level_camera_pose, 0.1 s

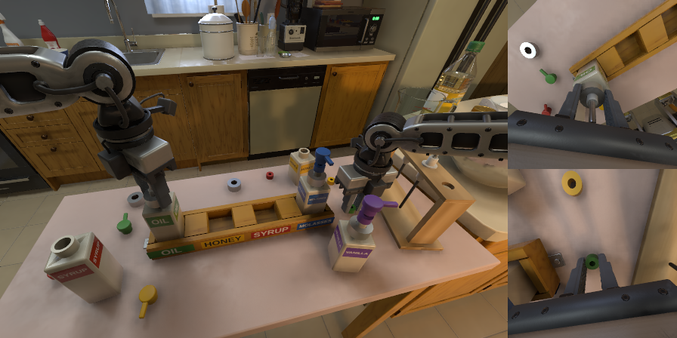R 242 407 341, 0 100 0, 98 0 21, 21. L -176 280 261, 0 100 1, 83 0 -56, 36. Base. Camera 424, 0 64 77, 100 0 0
R561602335500600500598500521021 L456570315500600501583500444036 B500500500

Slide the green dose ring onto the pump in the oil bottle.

R560602335500600500598500521016 L456570315500600500598500480048
